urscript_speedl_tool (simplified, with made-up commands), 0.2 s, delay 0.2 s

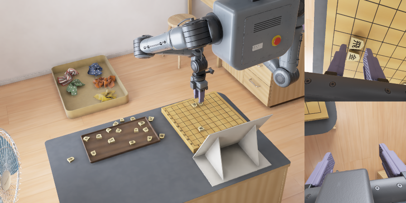R 342 1112 1888, -30 95 13, -41 -25 88, 94. L 169 1233 1688, 0 100 0, 46 0 -89, 36. Base. Camera 1305, -4 59 81, 100 7 0

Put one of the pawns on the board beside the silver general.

right: speedl(in_tool([0.000, 0.000, 0.000, 0.00, 0.00, 0.00]), a=5)
right: rq_move(0)
left: speedl(in_tool([-0.171, -0.095, 0.003, 0.00, 0.01, -1.35]), a=5)
left: rq_move(158)
set_base([0.000, 0.000, 0.00])
